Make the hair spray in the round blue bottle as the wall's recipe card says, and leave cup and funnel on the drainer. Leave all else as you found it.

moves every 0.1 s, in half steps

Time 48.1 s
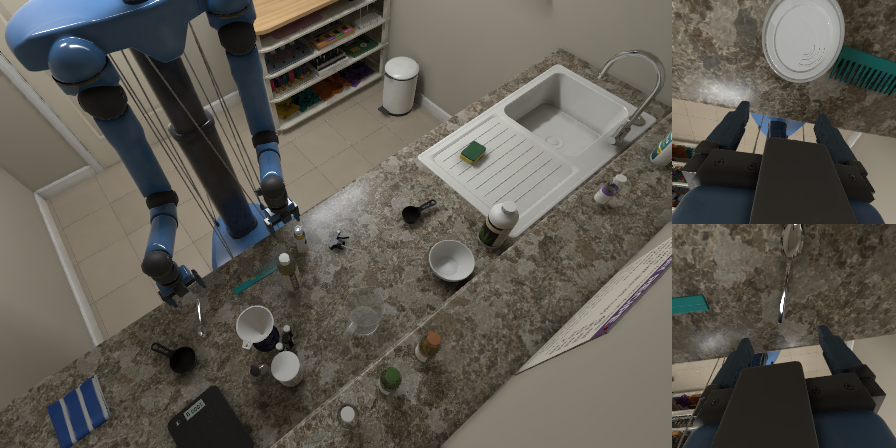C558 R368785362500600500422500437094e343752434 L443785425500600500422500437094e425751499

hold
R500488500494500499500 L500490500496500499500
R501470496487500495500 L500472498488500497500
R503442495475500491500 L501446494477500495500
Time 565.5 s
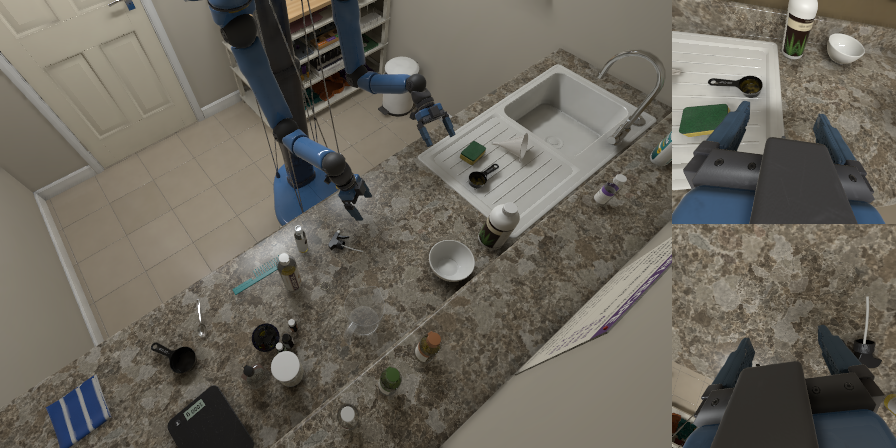C558 R512779438540591487464503407092e444749508 L590762503540550423411500454093e513761600

R412510438508512526500
R412514438507512525500
R413514436508510523500
R417514441506510522500
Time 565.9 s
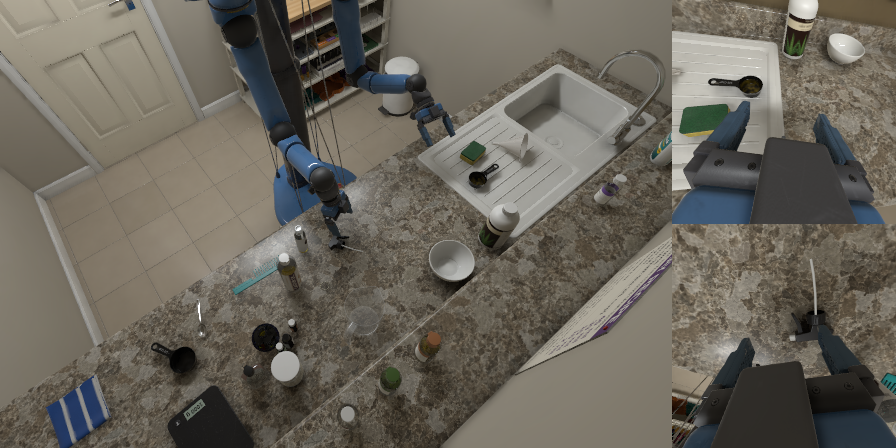C558 R493782424522597491456501410092e442744498 L590763503540550423411500454093e513761600

R436510455504510518500
R459506472503506512500
R481500486
hold
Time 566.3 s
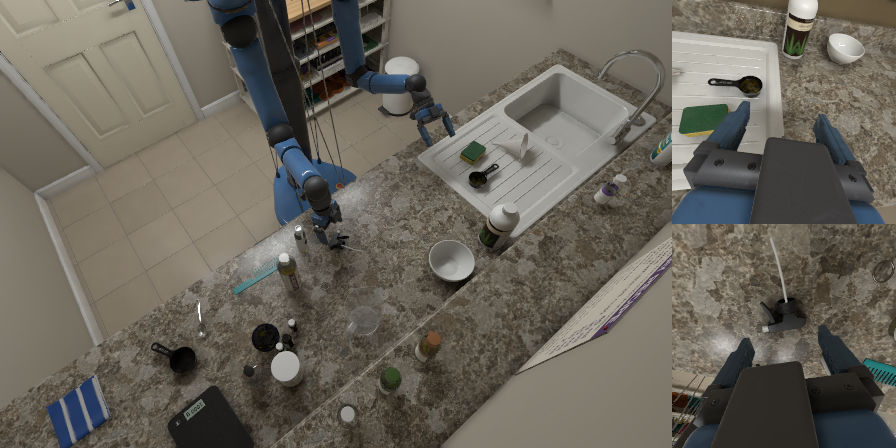C558 R485783418515599492453500412092e441741493 L590763502540550423411500454093e513761600

hold
hold
R501512498
R505528496
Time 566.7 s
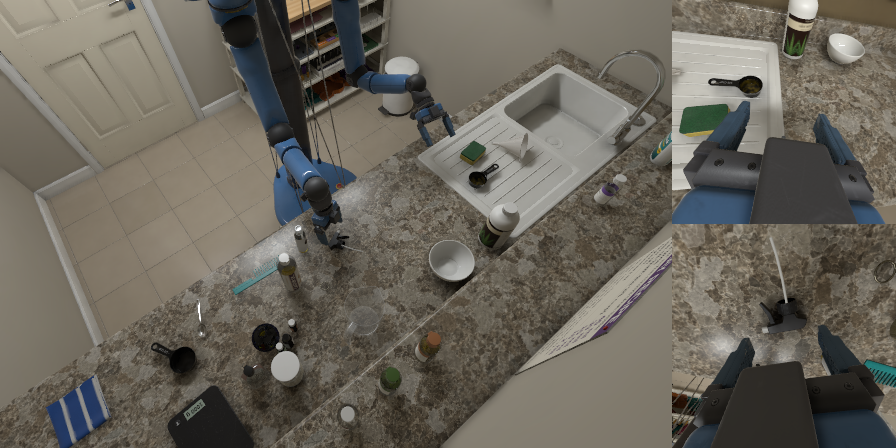C558 R486785418515599492453500412092e441741493 L590762503540550423411500454093e513761600

R506542495
R506550495
R508546496
R507536498
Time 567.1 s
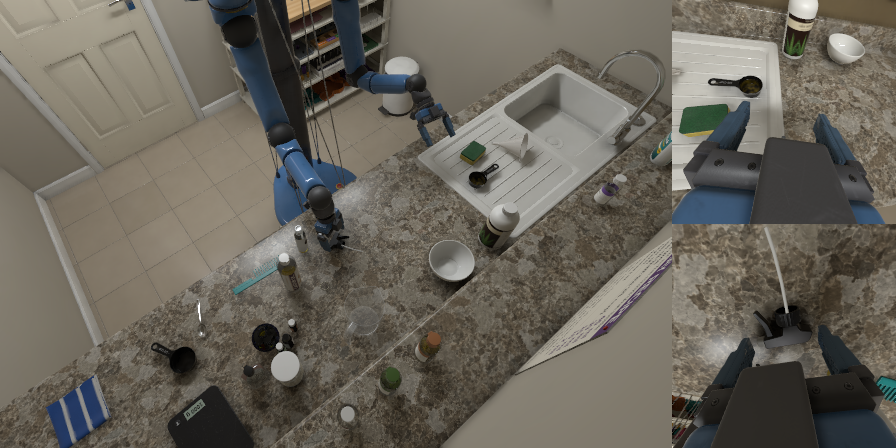C558 R487795417515599492453500412092e442740493 L590763502540550423411500454093e513761600

R504524498
R501514498
hold
hold
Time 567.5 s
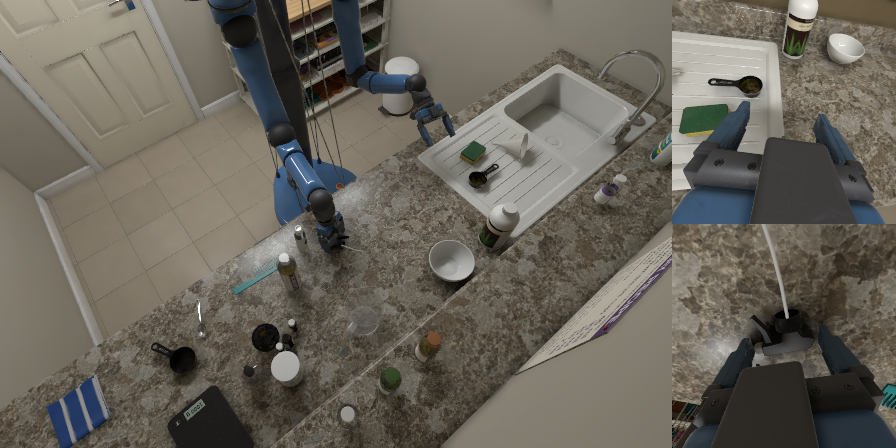C558 R488798417515599492453500412092e442740493 L590763502540550423411500454093e513761600

hold
hold
hold
R499500502
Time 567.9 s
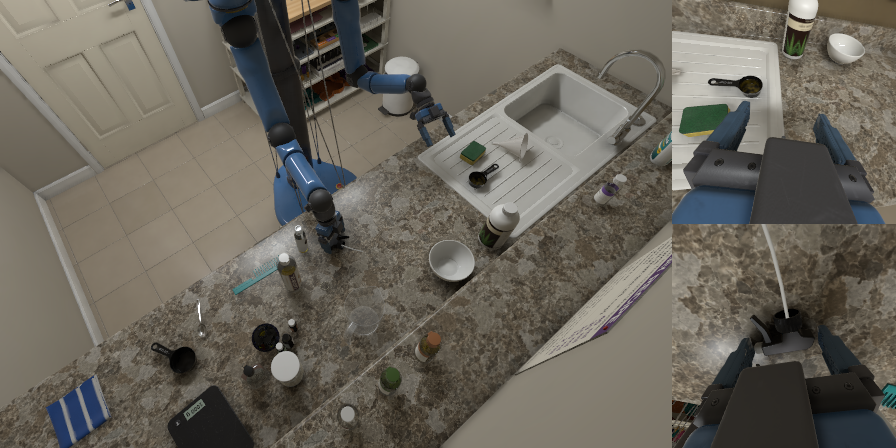C558 R488798417515599492453500412092e442740493 L590763503540550423411500454093e513761600

hold
hold
hold
R500500500500500500497
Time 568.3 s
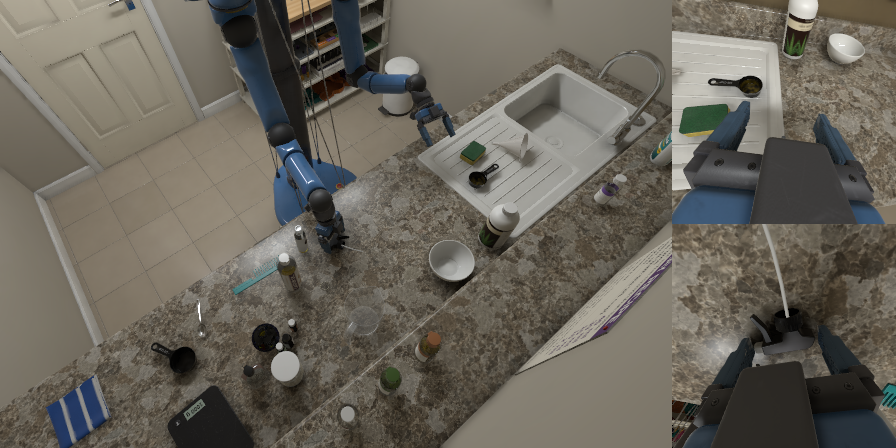C558 R488798417515599492453500412092e442740493 L590763503540550423411500454093e513761600

hold
hold
hold
R500498500500500500497
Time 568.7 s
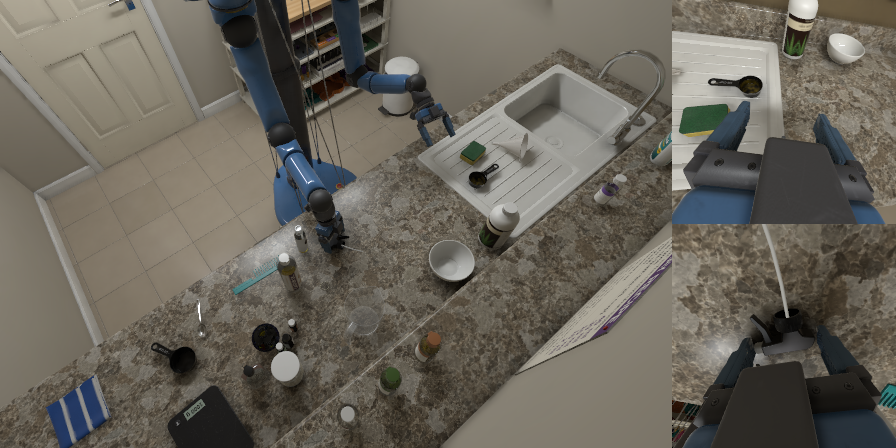C558 R488798417515599492453500412086e442740493 L590763502540550423411500454093e513761600

hold
R500500500500500500497
hold
R499500502500500500497
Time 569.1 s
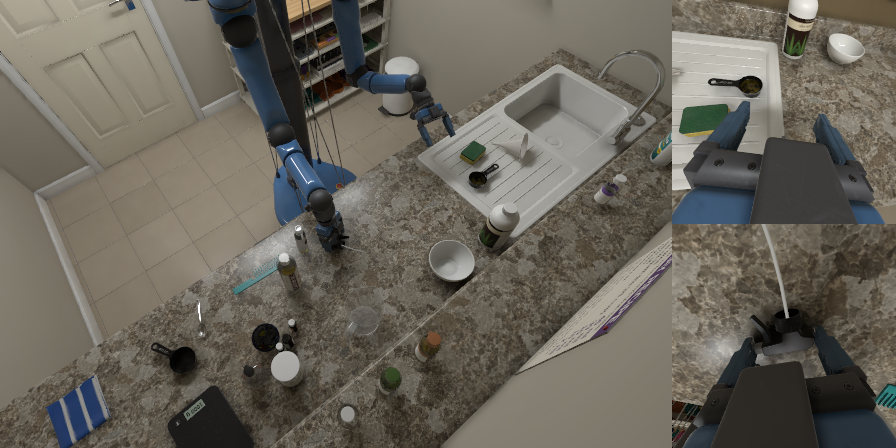C558 R488798417515599492453500412080e442740493 L590763503540550423411500454093e513761600

hold
R500498500500500500497
hold
R500500500500500500497
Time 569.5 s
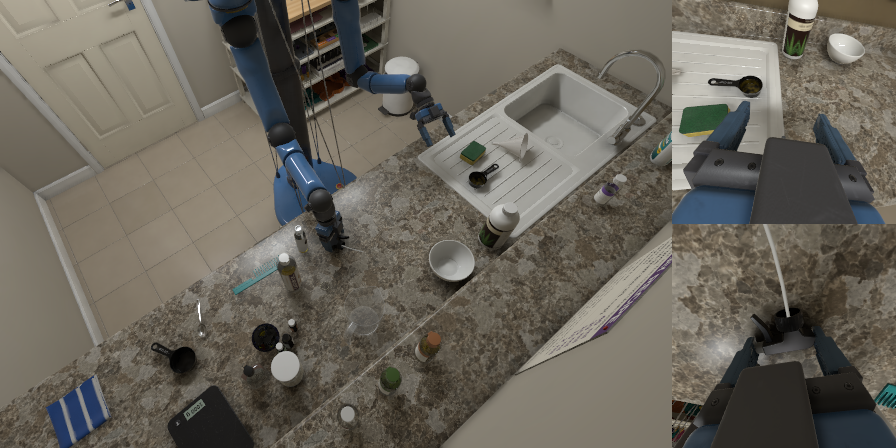C558 R488798417515599492453500412078e442740493 L590763503540550423411500454093e513761600

hold
hold
hold
R499488502 L484490491493502502460
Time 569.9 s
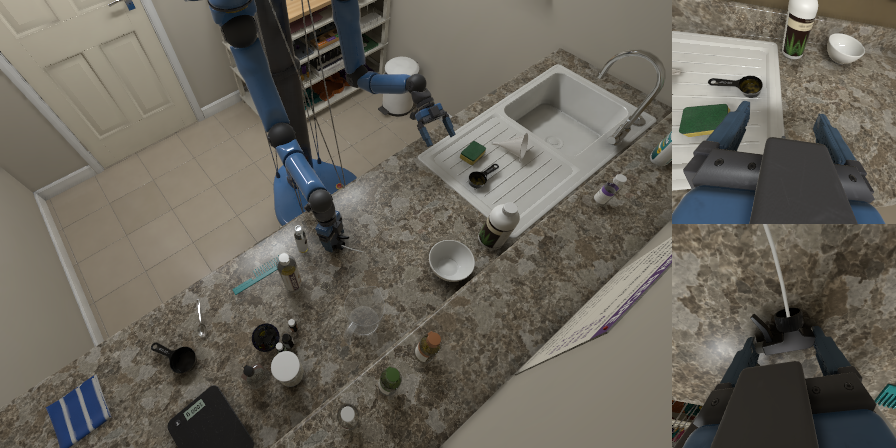C558 R488798417515599492453500412077e442740493 L590762502539550423411499454093e513761600

R499476502 L465478479487504508460
R498462499 L442460464478506513460
R502450501501502498500 L421448452469510515500
R513442509505506494500 L412442448465512517460
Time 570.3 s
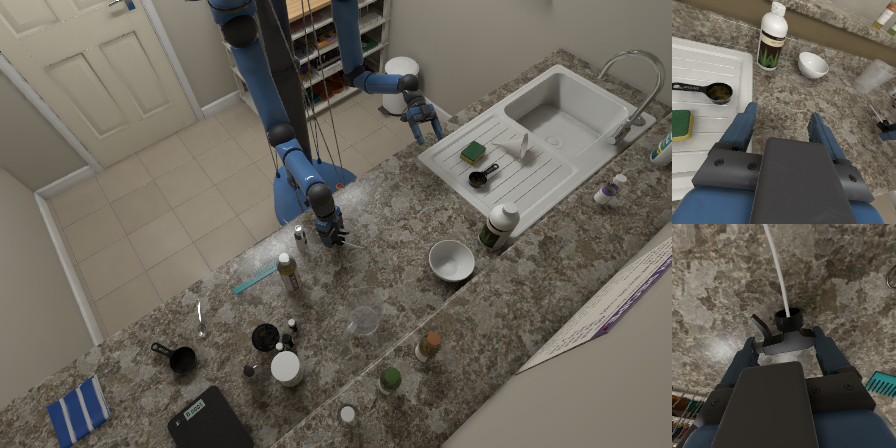C558 R488789417516598492452501413077e442740492 L576753494530538413410483461067e510761601

R526440522510510490500 L412442448464512518467
R546440539517516483500 L415440447464512518500
R564438552522522477500 L414440449464512518500
R573438556525524473500 L414440449464512518500
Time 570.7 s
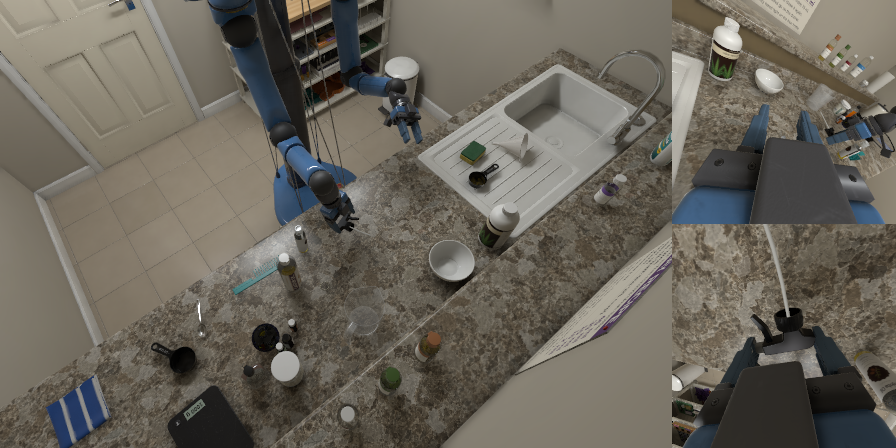C558 R499775426530595502442520421077e444739493 L557740482519516403411461476042e507762601

R574436557525524473500 L418442452467512518500
R573436556526526472500 L435456464473508513500
R573436556526526472500 L458470476481506509500
R573434556527526473500 L478486489
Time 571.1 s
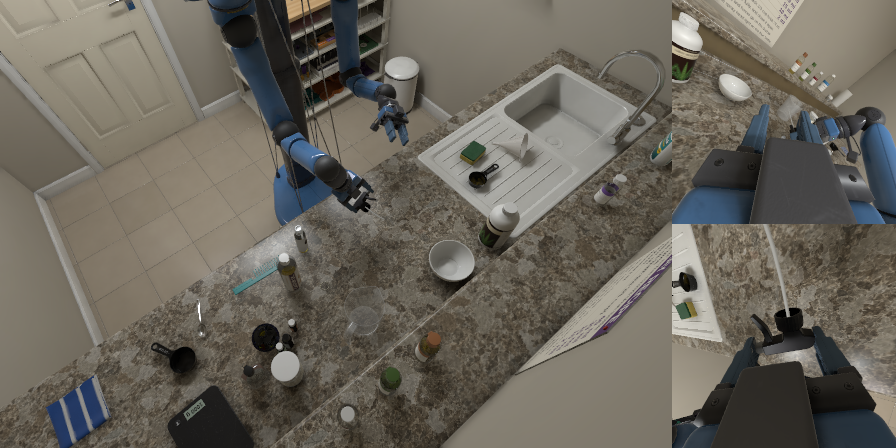C558 R515761438550586511434546440077e446740495 L544731475513500401414450489042e506762600

R573434556527526473500 L494494498
R573434556526526472500
R571434555526524472500
R572432553526524472500 L500500500
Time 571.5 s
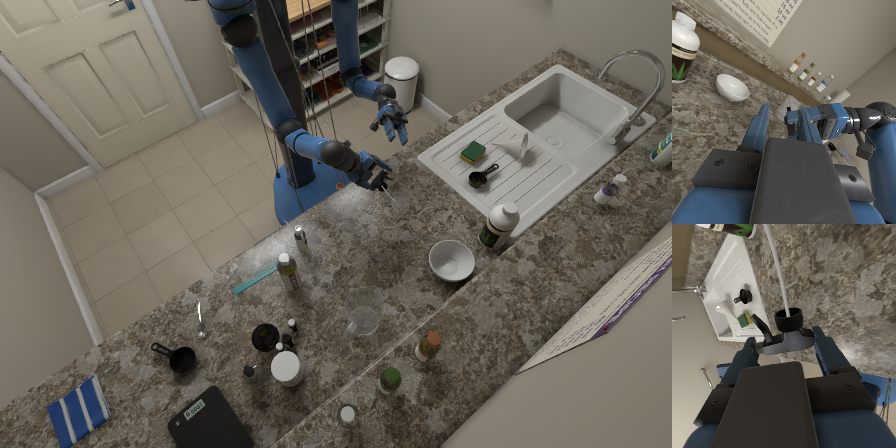C558 R531747450569571515437569464077e449741498 L544731475512500401414450489042e506762600

R571432552524526471500
R569434551523526472500
R564436547523524475500
R550452537520518480500
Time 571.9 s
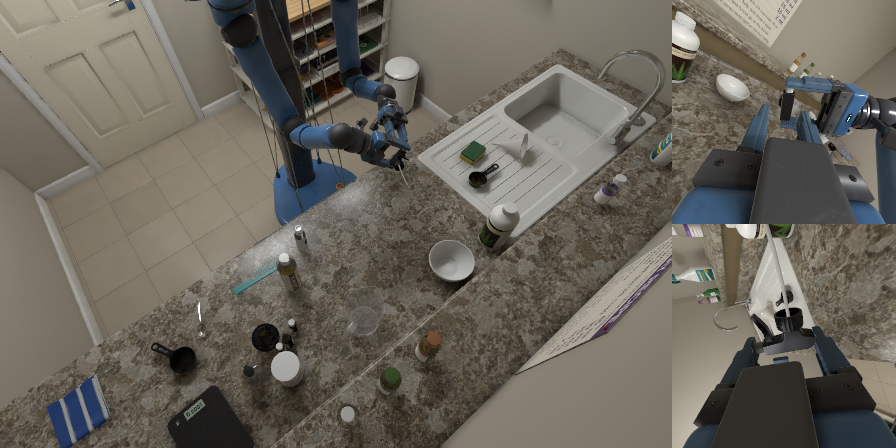C558 R546733461583554512447584489077e452743504 L544731474512500401414450489042e506762600

R532470524512510487500
R514484511506504492500
R503492502501502496500
hold
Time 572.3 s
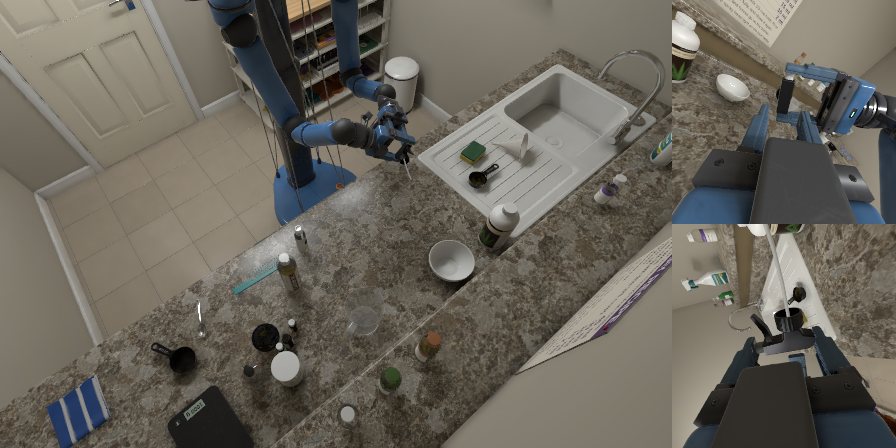C558 R549730463586549511451587494077e452744506 L544731474512500401414450489042e506762600

R500500500
hold
hold
L500498490
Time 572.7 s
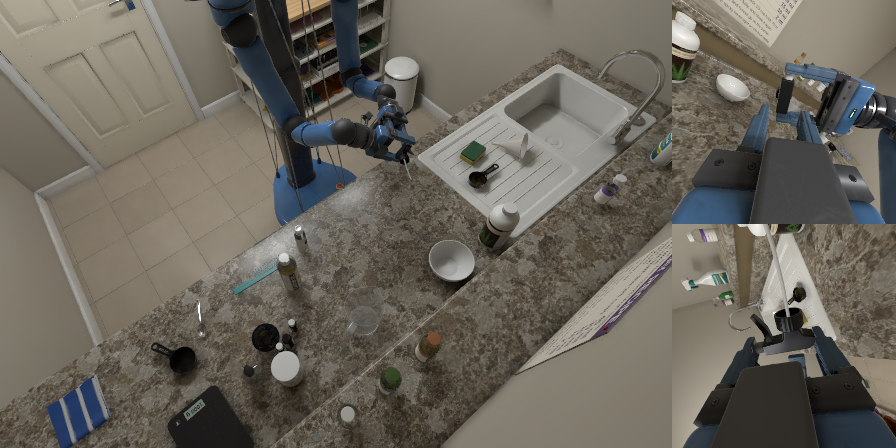C558 R549730463586549511451587494077e452744506 L544731474512500401414450489042e506762600

L501498476
L504498458498500499500
L506498448
L504498454
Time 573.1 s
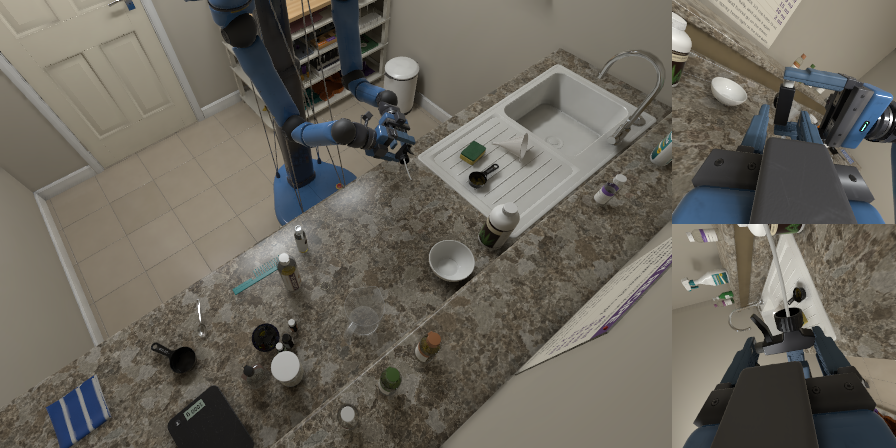C558 R549730463586549511451587494077e452744506 L545731465512499401414451490042e508760593

L502498467
L501498481
L502498491
L501498496
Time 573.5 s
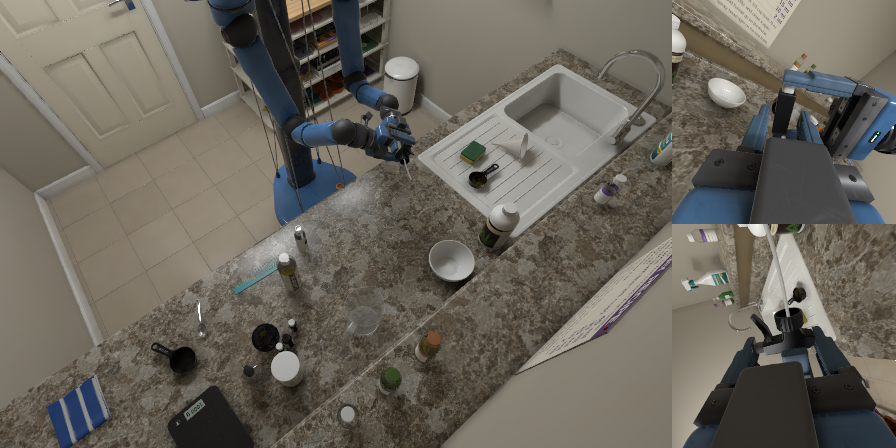C558 R549730463586549511451587494077e452744506 L546731461512500401414451489042e510759588

hold
L500500500
hold
L500500500500502500494
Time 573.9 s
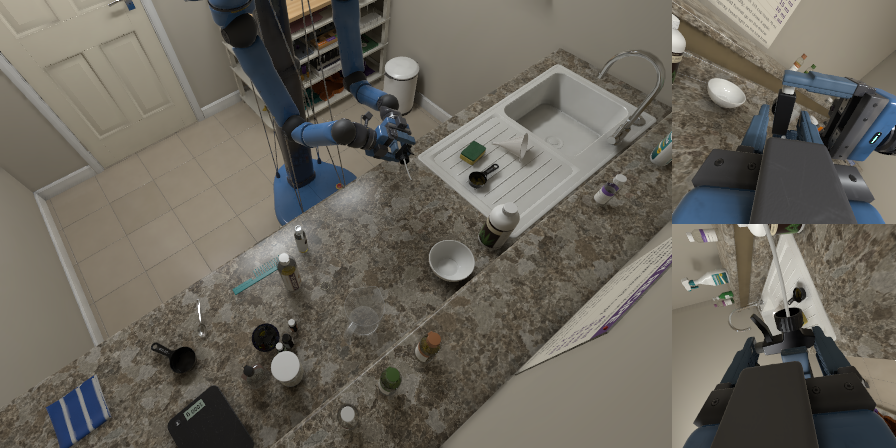C558 R549730463586549511451587494077e452744506 L546731460512500401414451490042e510759588

hold
hold
hold
hold
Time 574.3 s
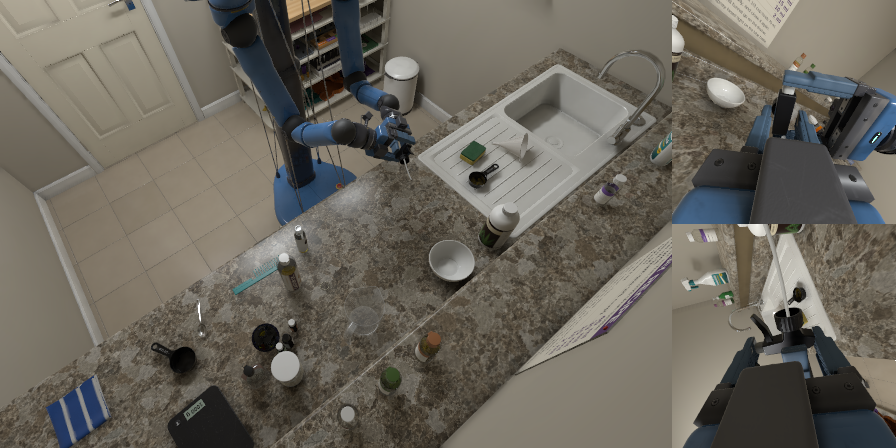C558 R549730463586549511451587494077e452744506 L546731460511500401414451490036e510759588

L499498502500500500494
hold
L500500500500500500494
hold
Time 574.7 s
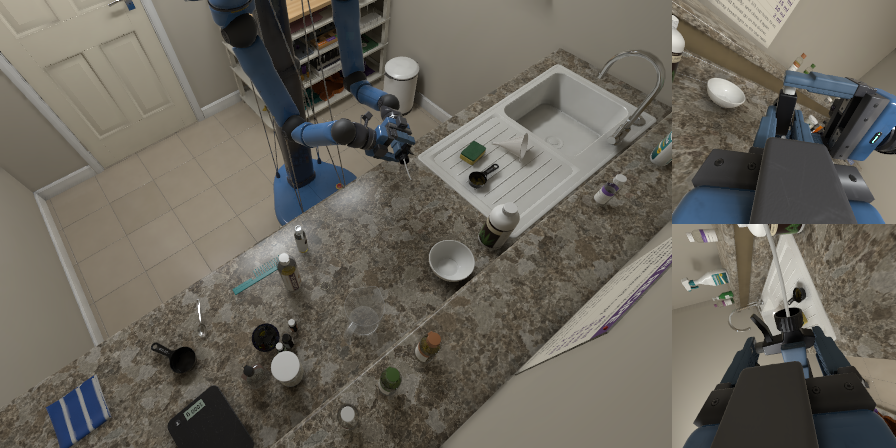C558 R549730463586549511451587494077e452744506 L546731460512500401414451490024e510759588

L499498502500500500494
hold
L497498500500500500494
hold
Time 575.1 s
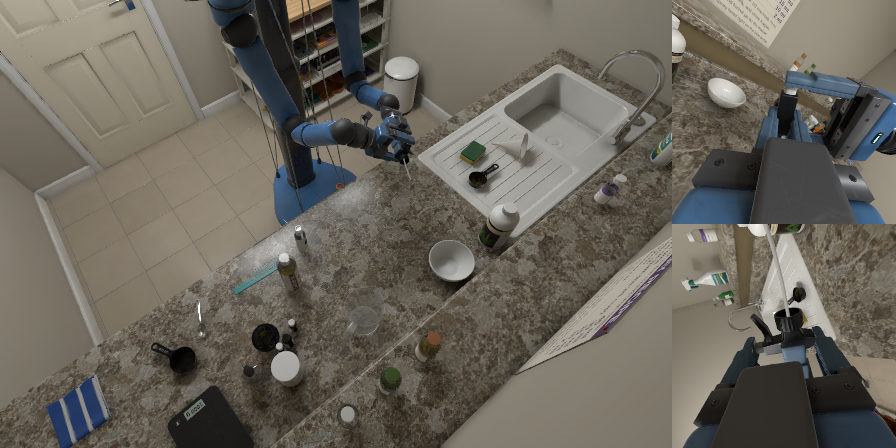C558 R549730463586549511451587494077e452744506 L546731461512500401414451490020e510759588

L497498500500500500494
hold
hold
R500500500
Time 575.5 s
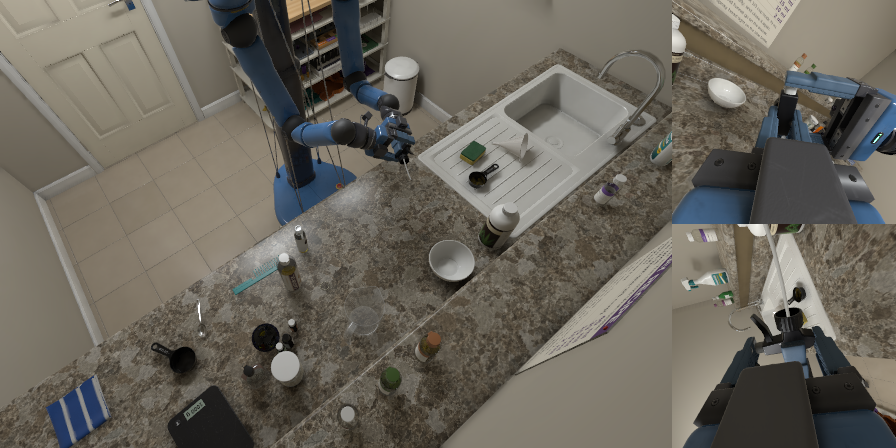C558 R549730463586549511451587494077e452744506 L546731460512500401414451490020e510759588

hold
hold
hold
R502500501500500500517
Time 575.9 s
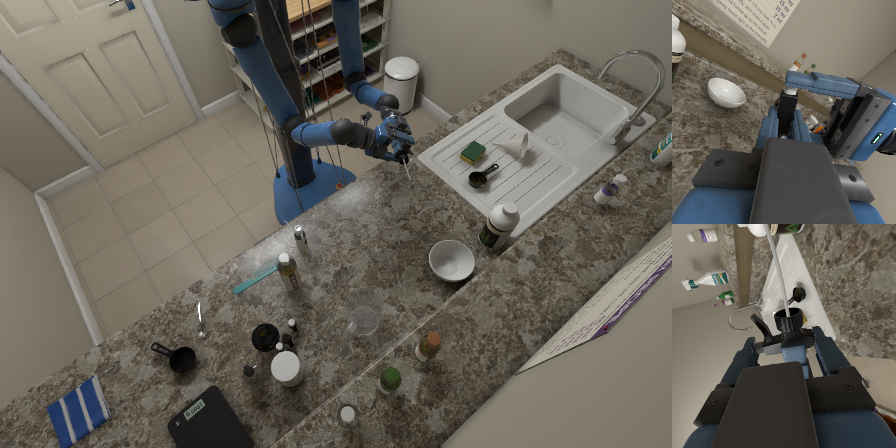C558 R549730463586549511451587494077e452744506 L546731460512500401414451490020e510759588

hold
hold
hold
hold
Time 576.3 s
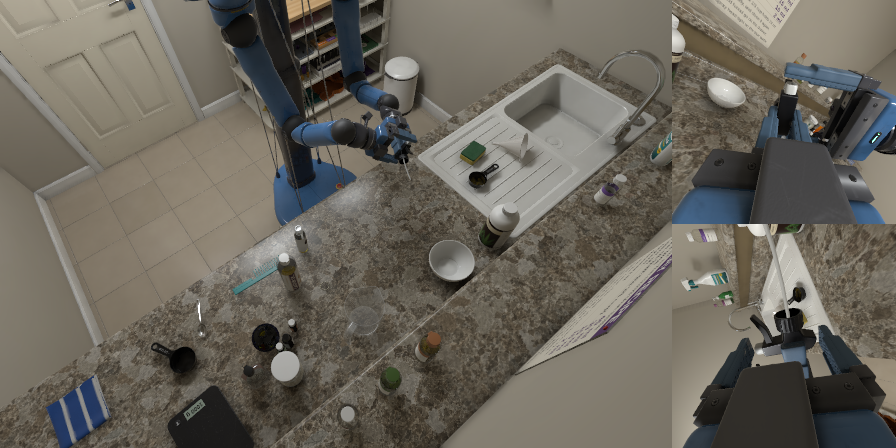C558 R549730463586550511451587494094e452744506 L546731460512500401414451490020e510759588

hold
hold
hold
R486492499
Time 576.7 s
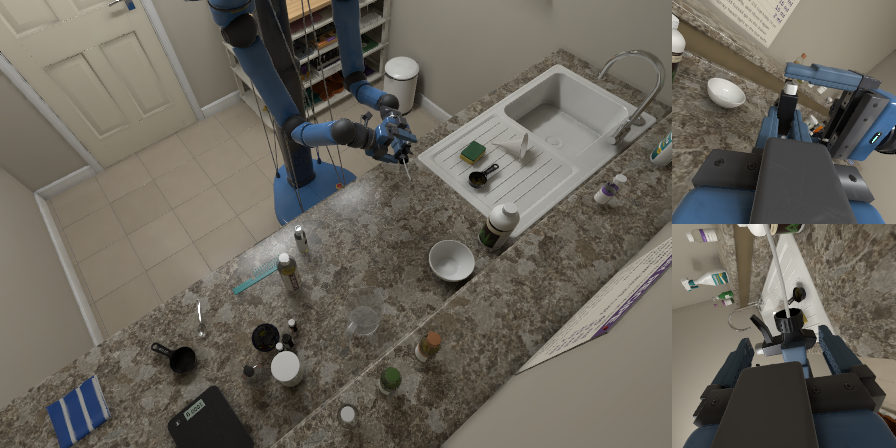C558 R549730463586549511451587494094e452744506 L546731461512500401414451490020e510759588

R470482497
R450472493
R437466491496500502500
R442474487480498507500 L506494509
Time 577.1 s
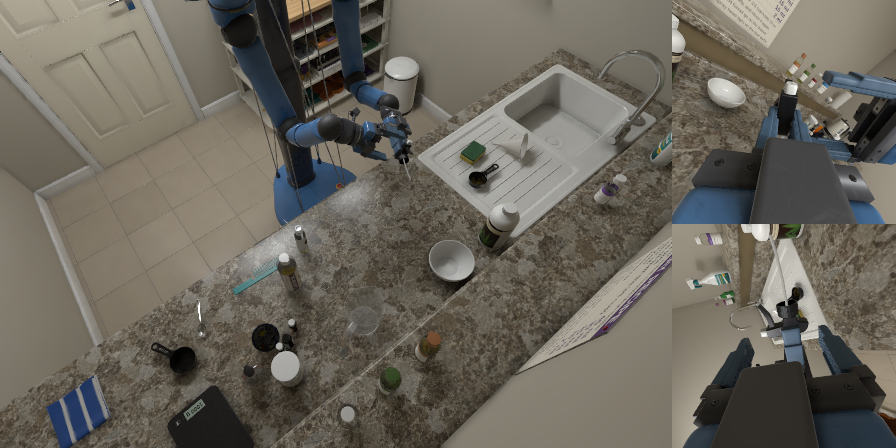C558 R537723461586551509450586491094e449745504 L546731461512500401414451490020e510759588

R456490482464498511500 L517490520500502500500
R467500481454498516500 L534482538500506500500
R473502480450498518500 L548474553500506500500
R475502479447498518500 L554470562500506500500
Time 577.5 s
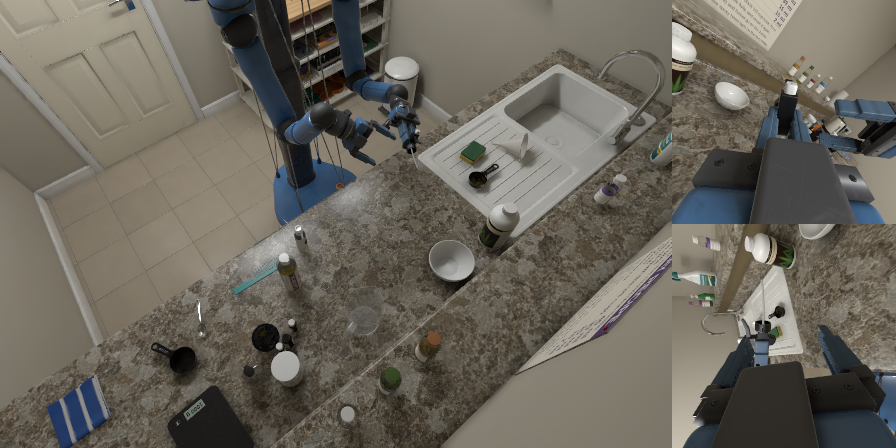C558 R530723457579560491441571462094e448745505 L554726470508500400413451493020e512759591

R474502478447498518500 L555470563498508499500
R469500477448498516500 L552470561498508499500
R469500477448498516500 L548470556500506500500
R472498477448498516500 L536478542500504500500
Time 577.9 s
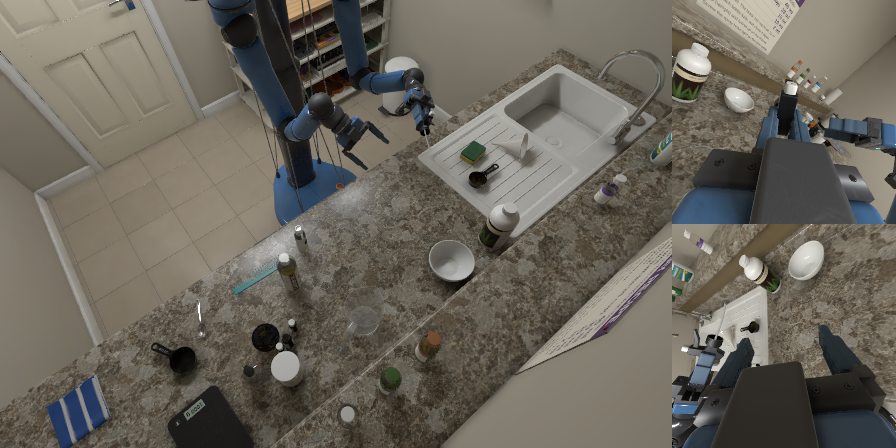C558 R524723452572561467435542437094e447748509 L565720483503500400413451498020e516759593

R472496477448500516500 L523486527
R472498477448500516500 L512492511
R474498478451498516500
R477496483461500513500 L500500500
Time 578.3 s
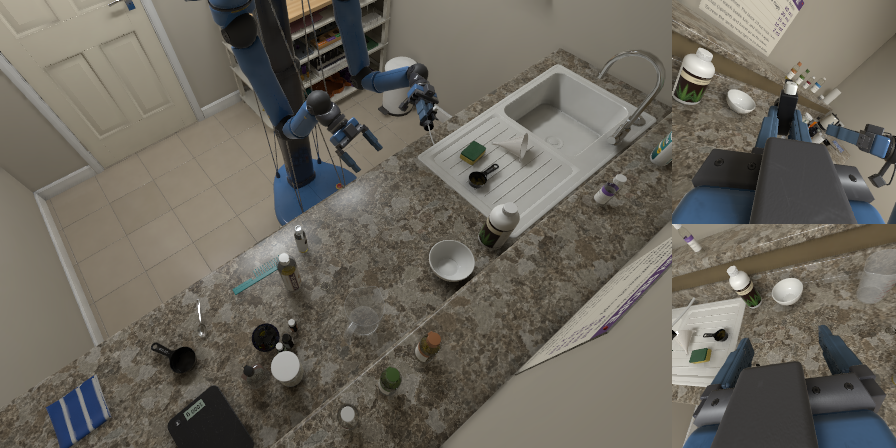C558 R518723447565553446432508427094e444752515 L567719485502499400413451498020e518759594

R486496489474500508500
R494498495488500503500
hold
hold
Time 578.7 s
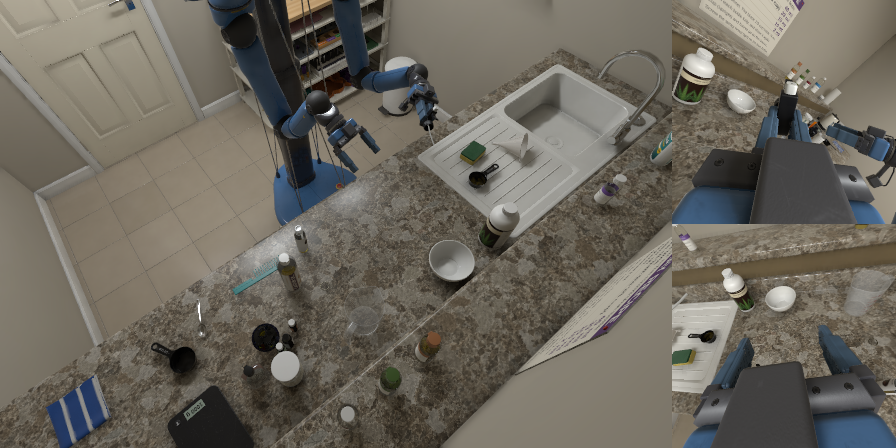C558 R516723446564550441432500426094e442754518 L567719485503499400413451498020e518759594

hold
hold
B500499500
B501494500
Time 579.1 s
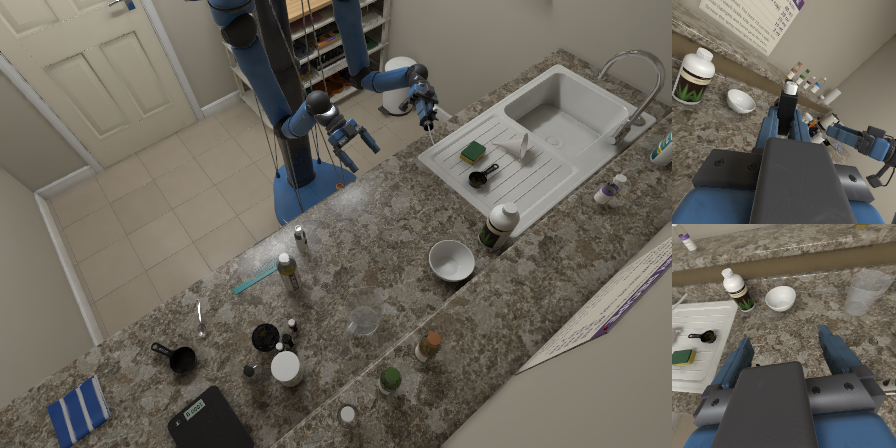C558 R516723446564550441432500426094e442754518 L567719485503499400413451498020e517759594

B502488500
B504481500
B505475500
B505468500
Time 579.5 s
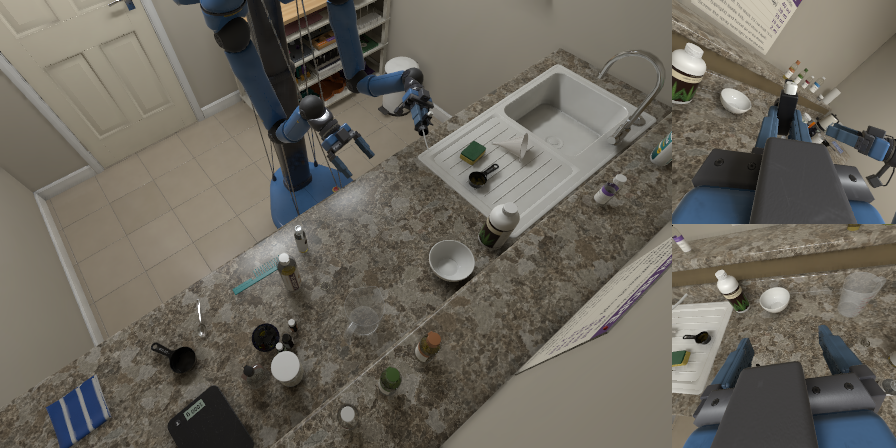C558 R510723439564550441432500427094e437754512 L561719478503499400413451498020e512759588

B506463500
B508458500
B509453500
B509449500
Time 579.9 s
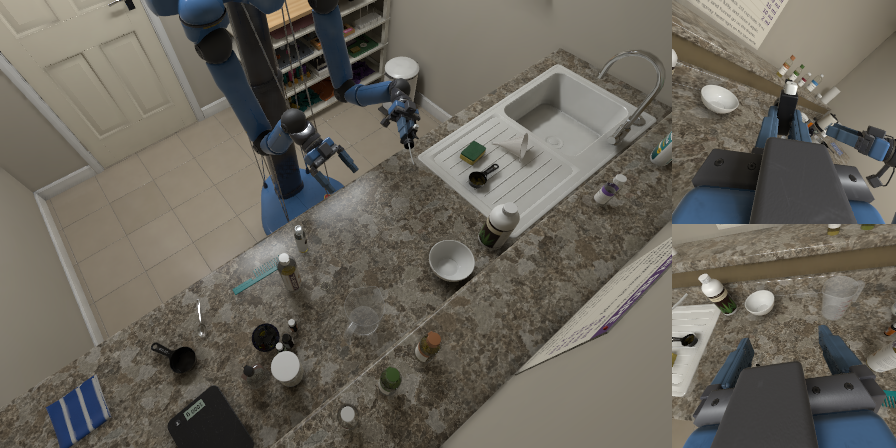C558 R497722424564550441432500427094e424754498 L548719464503499400413451498020e500759574

B510445500
B510440500
B511437500
B512435500
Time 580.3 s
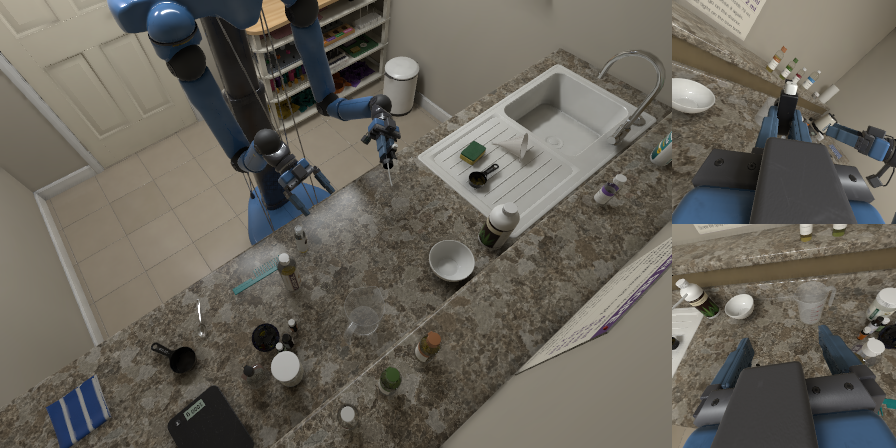C558 R478723404564550441432500427094e407754479 L529719443503499400413451498020e482759555

B512432500
B512430500
B513430500
B513430500
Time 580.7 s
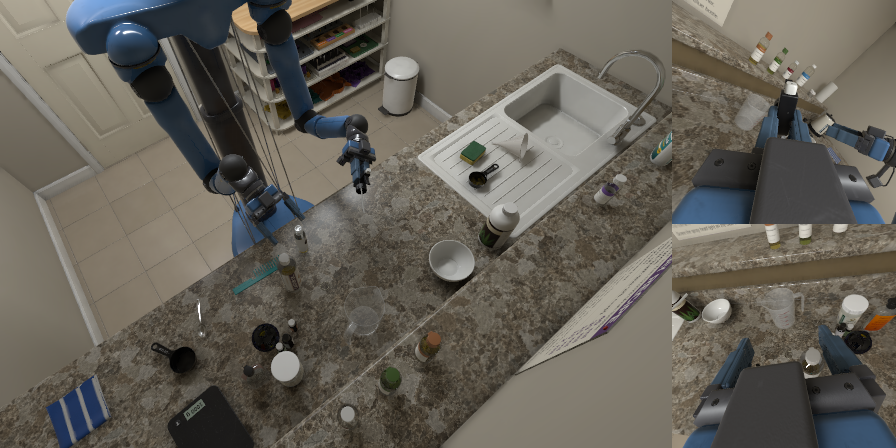C558 R457723381564550441432500426094e386754456 L508719420503499400413451498020e461759532

B512429500
B512430501
B512432501
B512434500
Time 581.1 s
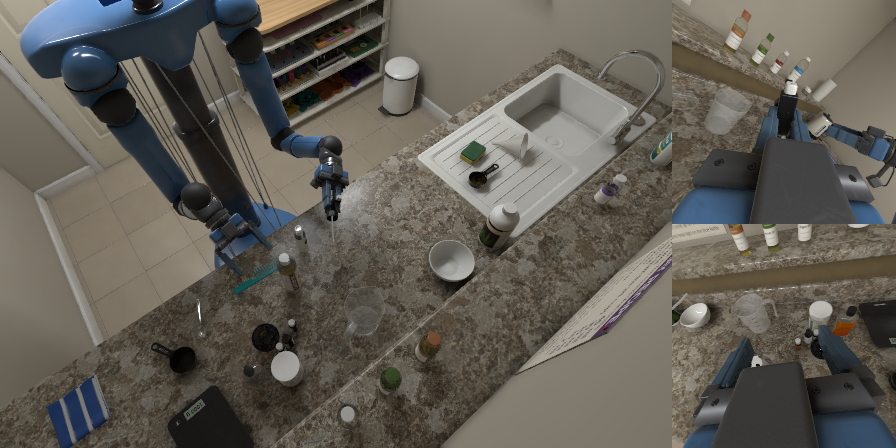C558 R436723358564550442432500426094e364754432 L487719397503499400413451498020e439759509

B512436500
B511439500
R502500501 B510443500
B509447500
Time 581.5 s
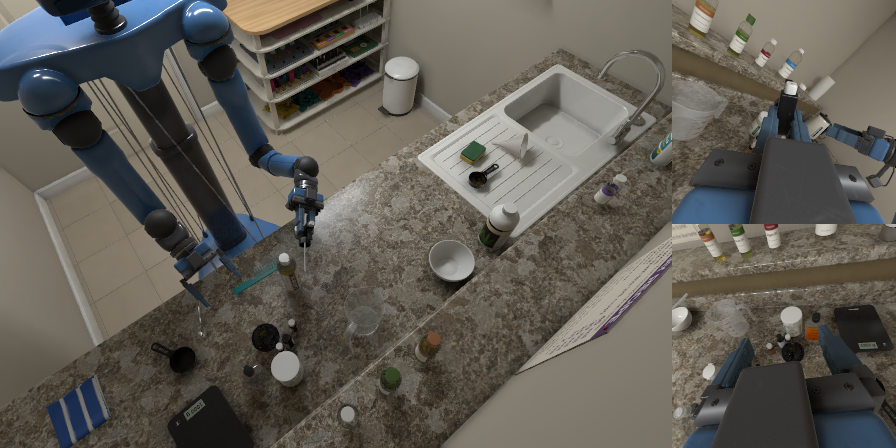C558 R418723338564550442432500426094e346754412 L469719377503500400413451498020e421759488

B509451500
B508456500
B507461500
B506467500
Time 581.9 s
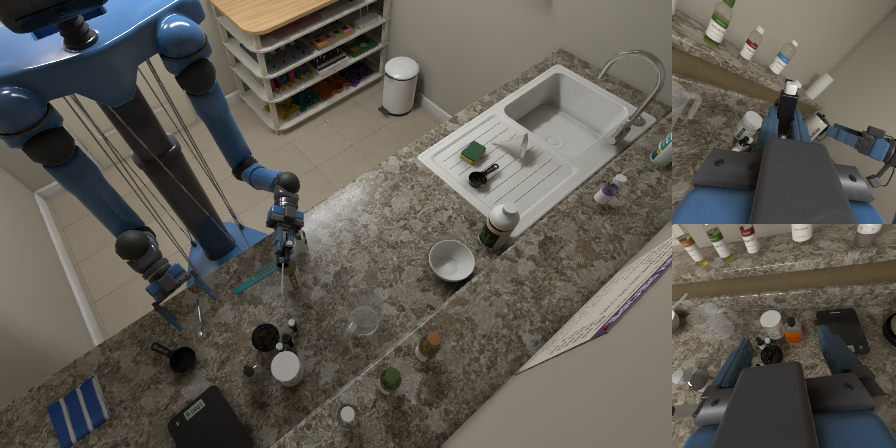C558 R405723324564550442432500426094e332754397 L456719363503500400413451498020e407759473

B505473500
B503479500
B502485500
B502492500
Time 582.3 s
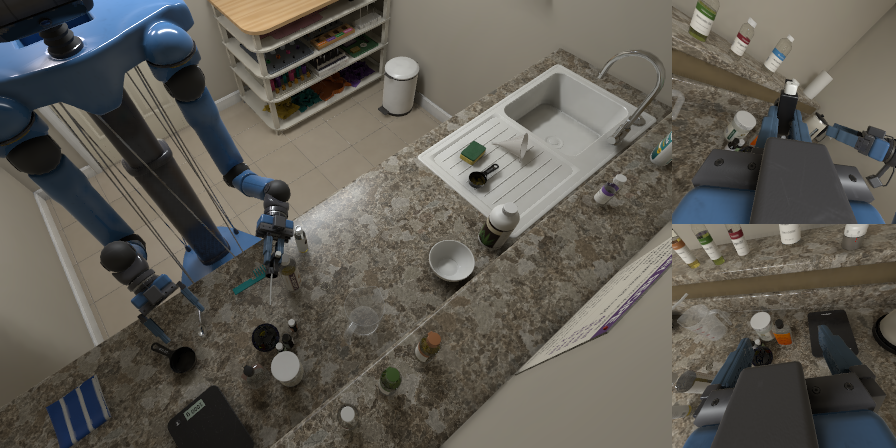C558 R399723318564550442432500426094e325754390 L450719357503499400413451498020e400759466

hold
hold
hold
hold
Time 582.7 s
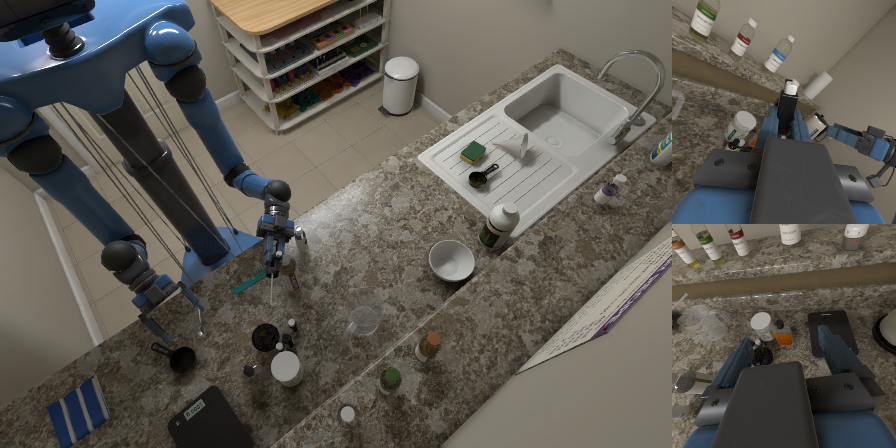C558 R400723318564550441432500426094e325754389 L451719357503499400413451498020e400759465

hold
hold
hold
hold
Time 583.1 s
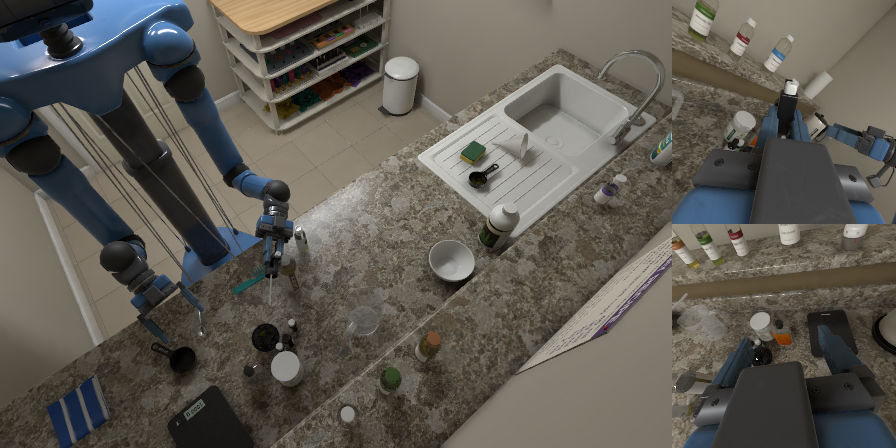C558 R399723318564550441432500426094e325754389 L450719357503499400413451498020e400759465

hold
R503508502508504496500 L500500497503494510500
R502516504517508490500 L496502489507484520500
R505528506529514484500 L489504482512474534500
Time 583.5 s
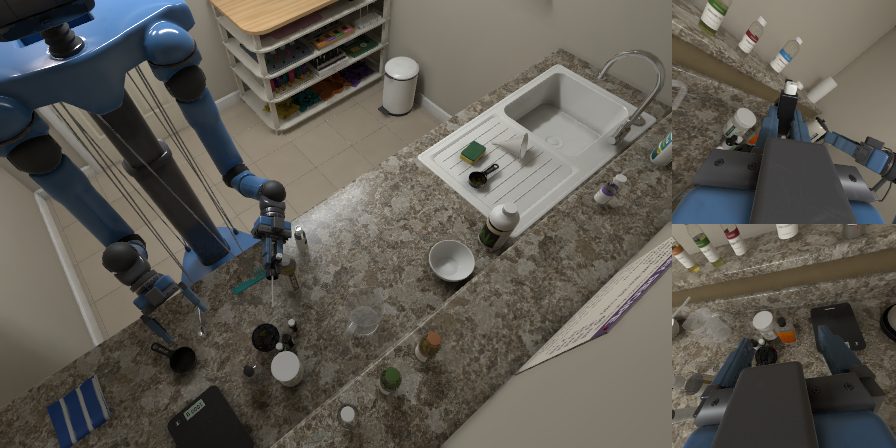C558 R400725318564552443429510430094e325754390 L450720355511504401419442489020e399759465

R507540508540520480500 L485504476517466545500
R510544510544522478500 L485506476518462550500
R510544510544522478500 L487508478516460552500
R512542511545522476500 L488510479518458553500
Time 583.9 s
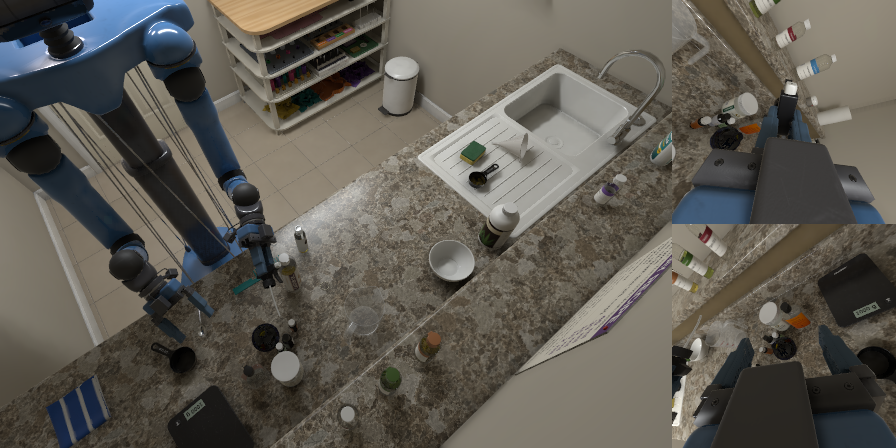C558 R402734320564558450424539448094e324755391 L447721351530522407448422464020e397758459

R512542511545524476500 L488512479519458551500
R510544510544524478500 L484516478519460551500
R510544510542522477500 L481520479518460553500
R510542510543522475500 L480524480518460553500
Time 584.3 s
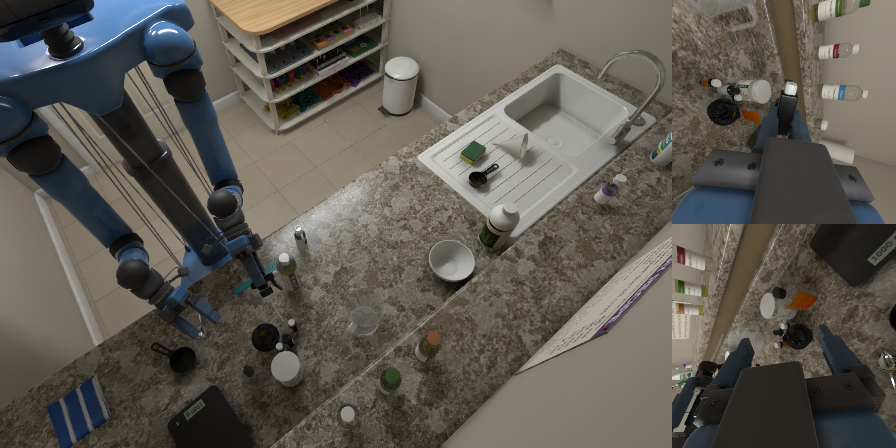C558 R405745323567562460428568484094e321756392 L443725345543553427502418442020e398752444

R510540510545522476500 L477526481518460553500
R512540511545522476500 L476530482519460551500
R512540511542522477500 L476532482519462551500
R512542511544522478500 L474534481516462552500
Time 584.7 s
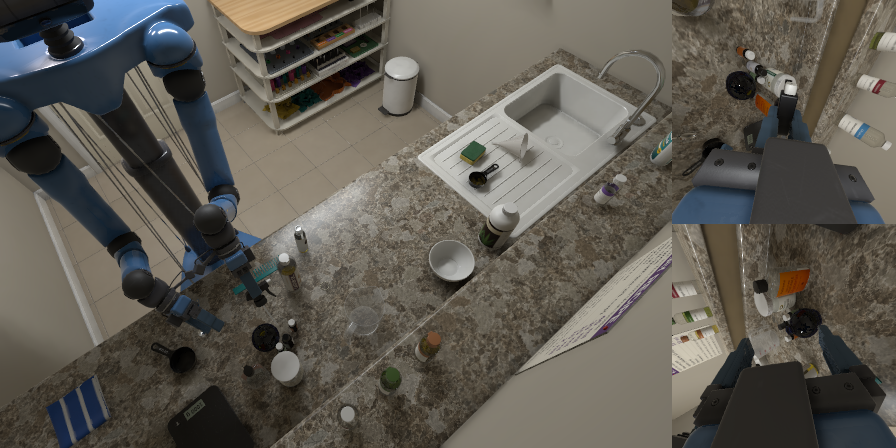C558 R407754325572561469442579521094e319757394 L438732341536578448549437440020e399743429

R513542510545522476500 L473534480516460552500
R513540510543522475500 L473534480518460550500
R510538510542522477500 L471532481516464549500
R510540510544522478500 L478524486513472540500
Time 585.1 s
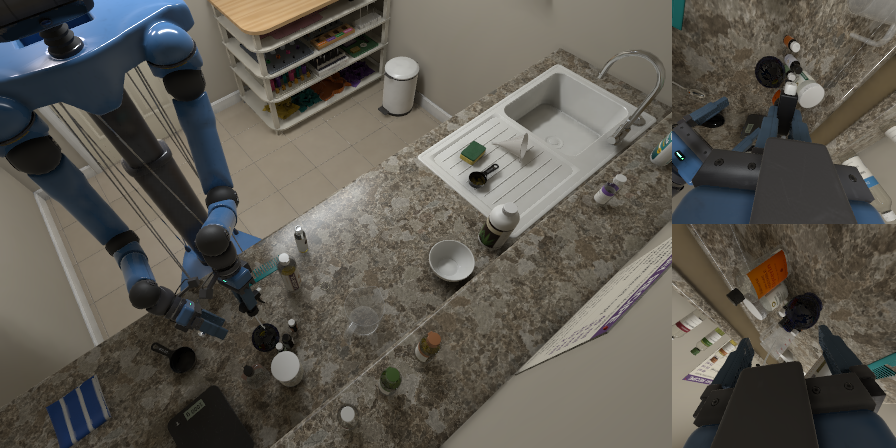C558 R410763327579557476463574556094e316758397 L432740337516593467583469453020e402733419

R513540510545522476500 L486516489508480526500
R513538510543522475500 L494506495503490512500
R512538511542524477500 L497500500
R510538510544522478500
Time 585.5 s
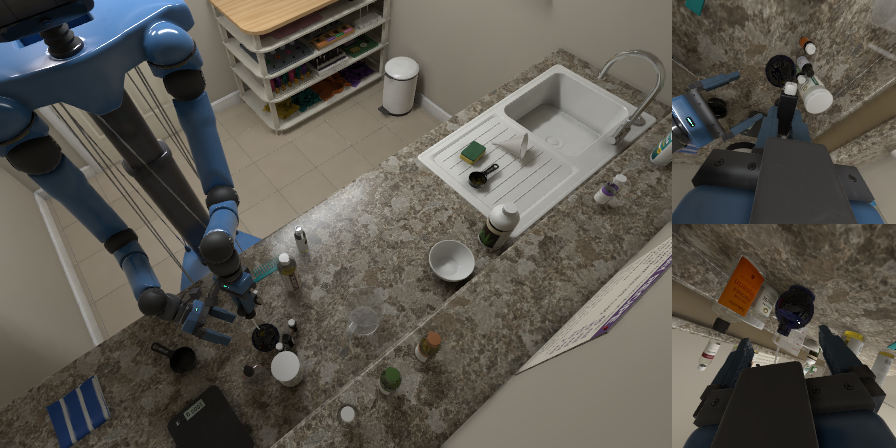C558 R413772329585550480488555583094e313760400 L430742336510595471588478458020e404730416

R511536508545522476500
R510538507545522476500
R511538508542522477500
R512538507542524477500
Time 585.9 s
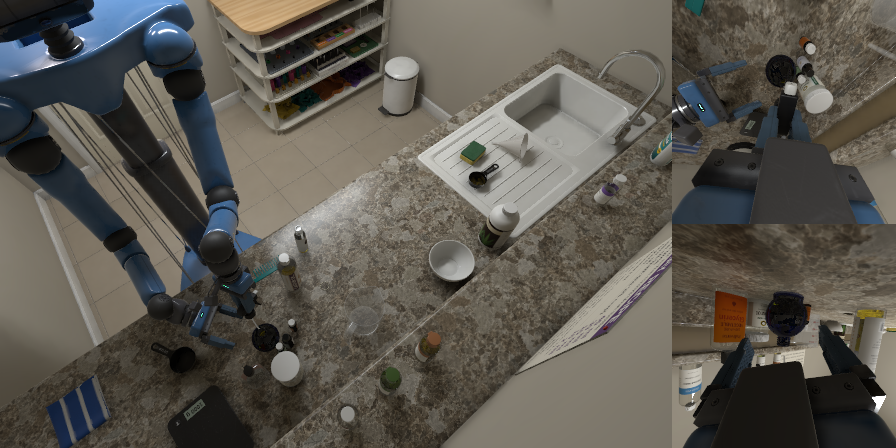C558 R416780330589540480510524597094e311760402 L430742336510595471588478458020e404730417

R511536506541522478500
R506528505532516484500
R505518504521510488500
R503508502510506493500
